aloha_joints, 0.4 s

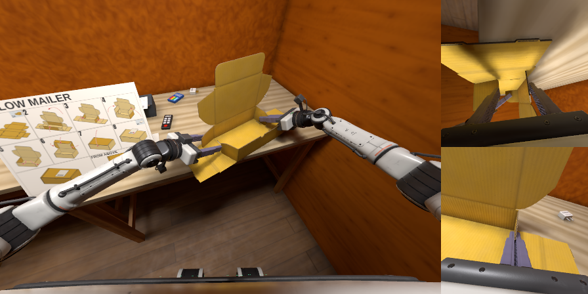R joints 59 39 -66 57 -65 31 -56, 729 -217 834, 66 57 -49, 65 -76 0, 2. L joints 40 40 -58 108 40 -36 15, 557 33 845, 61 -62 -49, 72 70 1, 76. Torso joints 316. Base. Head -1 49. Camera 147 0 1283, 66 -1 -75, -1 -100 0
[0.691, 0.705, -1.019, 1.880, 0.701, -0.627, 0.268, 0.59, 1.035, 0.684, -1.156, 1.002, -1.127, 0.543, -0.977, 0.02, 0.316, 0.000, 0.000, 0.000, -0.014, 0.847]

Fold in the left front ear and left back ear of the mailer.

[0.807, 0.649, -1.130, 1.791, 0.919, -0.571, 0.077, 0.47, 1.052, 0.673, -1.179, 0.982, -1.145, 0.562, -0.954, 0.00, 0.316, 0.000, 0.000, 0.000, -0.014, 0.847]
